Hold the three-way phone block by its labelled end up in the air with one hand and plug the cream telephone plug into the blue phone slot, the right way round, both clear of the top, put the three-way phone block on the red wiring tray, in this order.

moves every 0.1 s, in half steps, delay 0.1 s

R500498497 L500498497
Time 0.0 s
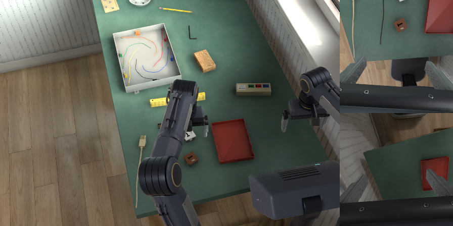C553 R590812465500600500400500494110e624750394 L496820466500600500600500505110e480751390

R499500499
R494504503499504504500
R485512510497512511500
R473520522495520517500
R462526530492528523500
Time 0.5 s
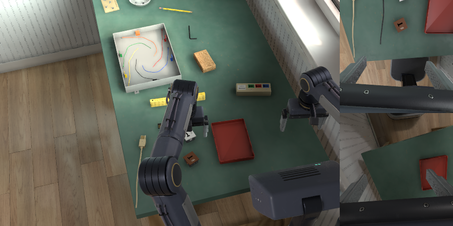C553 R588814466496600499400496498110e623750395 L496820466500600500600500505110e480751390

R452532540489536528500e479512544
R448536550488544533500e474516550
R441542566488554536500e472522557
R443546581485562538500e473530565
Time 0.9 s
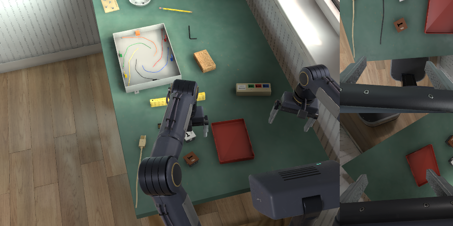C553 R579820474477597495405478524110e620753404 L496820466500600500600500505110e480751390

R446546595484570540500e471536570
R453548608482576541500e470542571 L501500499
R461552618481580540500e467550571
R475552623482582538500e467554568
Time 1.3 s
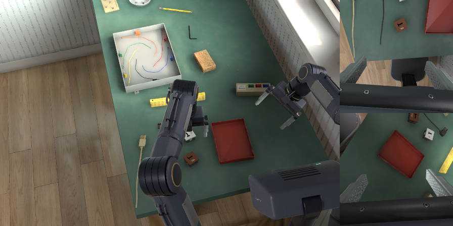C553 R568830494449586502438462568110e614760419 L496820466500600500600500505110e480751390

R489556629482584538500e467558566
R503558631481584537500e468564564
R516560627483580534500e470568560
R524560618485576533500e470568551
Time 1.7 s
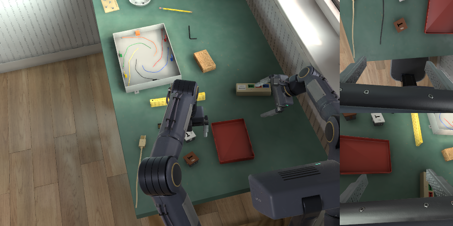C553 R565842521436572526498465594110e607772433 L496820466500600500600500505110e480751390

R531560608488574533500e471568547 L500498497
R535556596489570531500e472566540
R538552582489562528500e476564533
R535548567492554526500e478560529
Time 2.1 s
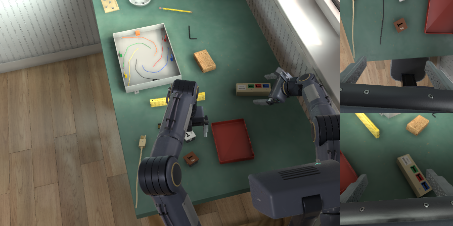C553 R571855544440562551551481584110e601786442 L496820466500600500600500506110e480751390

R530540555496544521500e482550521
R525534541496536518500e487542516
R522524529497528514500e489534511
R514518517499520510500e490524507
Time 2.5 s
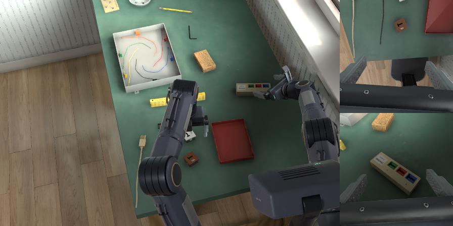C553 R577864556450556566578496562110e597797447 L496820466500600500600500505110e480751390

R507508510500512506500
hold
hold
hold
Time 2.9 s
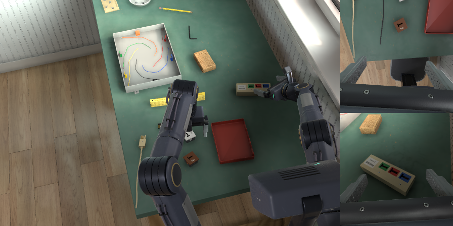C553 R579867559454554570584500555110e596800448 L496820466500600500600500505110e480751390

hold
hold
R501496496
hold
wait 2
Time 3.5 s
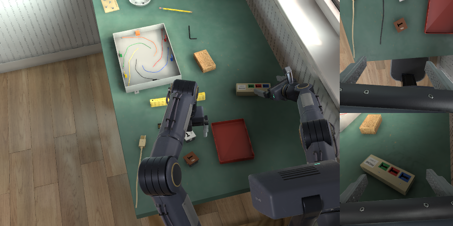C553 R579867559454554570584500555110e596799448 L496820466500600500600500505110e480751390

R497508500500496500500
R493522502500492500500
R489540506499488499500
R487548510500484500500
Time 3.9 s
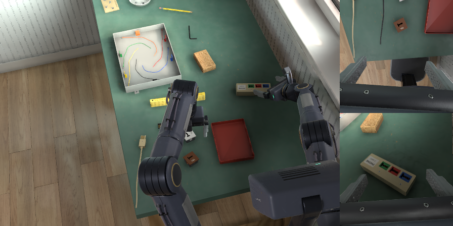C553 R578869559452554569582500557110e596802449 L496820466500600500600500505110e480751390

R486544514500486500500
R485536516500492500500
R483522514500496500500
R486514512
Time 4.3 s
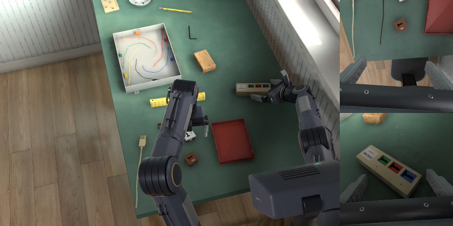C553 R575878563446555564577500564110e598816452 L496820466500600500600500505110e480751390

R493504507
hold
hold
R501498496501500501460
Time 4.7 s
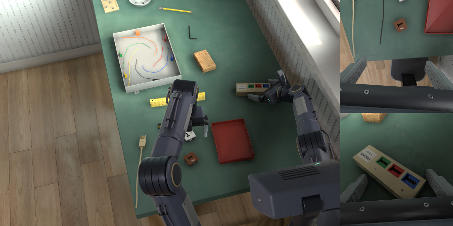C553 R573880565446555564576500565110e599823453 L496820466500600500600500505110e480751390

R501498496501500501460
R500498497500500500460
hold
R500498497500500500460
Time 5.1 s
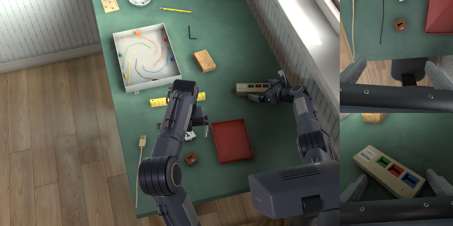C553 R573880565446555564576500565105e599823453 L496820466500600500600500505110e480751390

R501498496500500500460
R501498496500500500460
R500498497500500500460
R500498497500500500490
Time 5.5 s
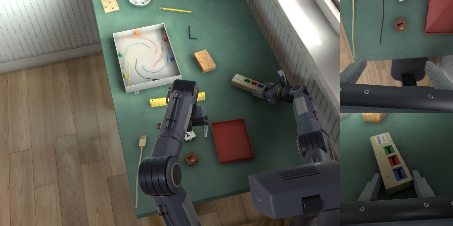C553 R573880565446555563576500565054e599823453 L496820466500600500600500505110e480751390

R500498497500500500490
R500498497500500500490
R500498497500500500490
hold
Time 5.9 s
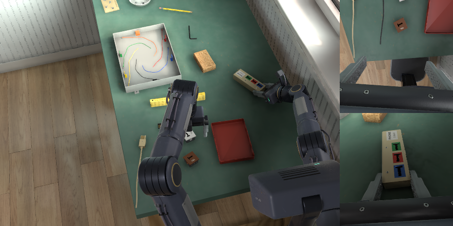C553 R573880565446555563576500565048e599823453 L496820466500600500600500505110e480751390

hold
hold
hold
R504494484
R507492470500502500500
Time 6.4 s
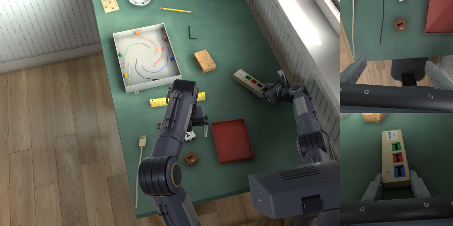C553 R573880565446555563576500565048e599823453 L496820466500600500600500505110e480751390

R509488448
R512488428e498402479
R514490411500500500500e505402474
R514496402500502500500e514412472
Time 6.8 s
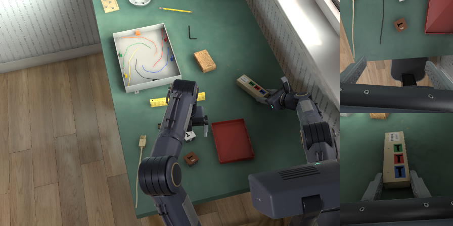C553 R575878553447555564577500564049e598806450 L496820466500600500600500505110e480751390

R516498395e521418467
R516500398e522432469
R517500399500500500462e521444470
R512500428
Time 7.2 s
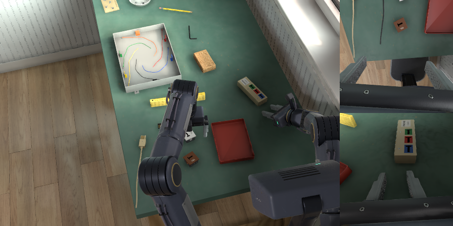C553 R578878532447555565578500563038e602788444 L496820466500600500600500506110e480751390

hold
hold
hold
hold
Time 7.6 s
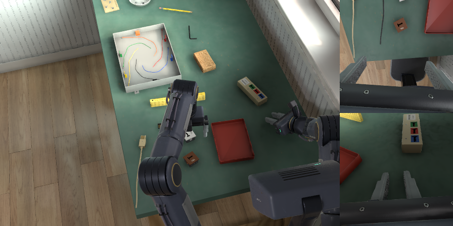C553 R579878526447555565578500563020e604783441 L496820466500600500600500505110e480751390

R500498497
R500498500500500500540
R500498508499502499540
R502498518497506497540
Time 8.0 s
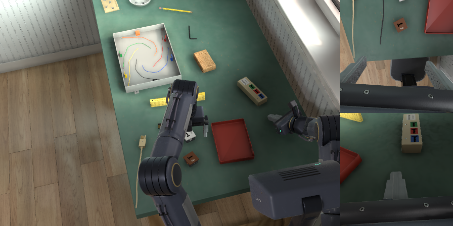C553 R579878526447555565578500563000e604784441 L496820466500600500600500505110e480751390

R502498527494508494540
R502496533493508496540
R501496537493510496540
R502498538491510494529
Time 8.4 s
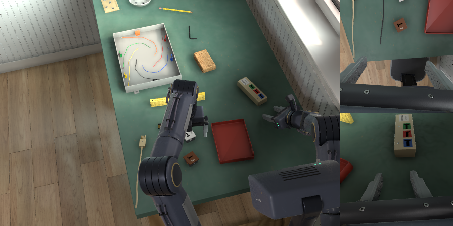C553 R580878532453559565581500559058e602785442 L496820466500600500600500505110e480751390

R496498541494510494500
R492500543496508496500
R481502546497504497500
R477504547
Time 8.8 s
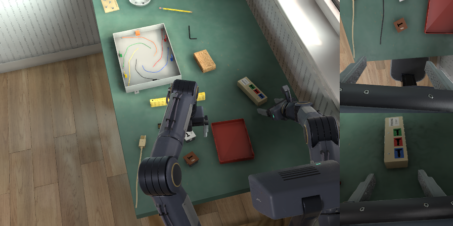C553 R578879541459564565584500554080e597789444 L496820466500600500600500505110e480751390

R472504546
R475504540500502500500
R478504531
R485504521
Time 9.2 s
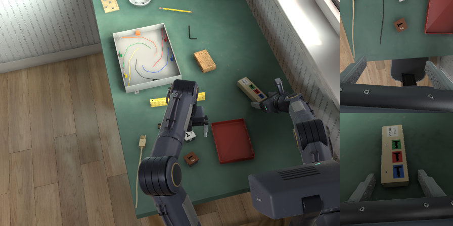C553 R573880551459564565585500553080e592798447 L496820466500600500600500505110e480751390

R492502509
R499498501
hold
R501498499500500500460
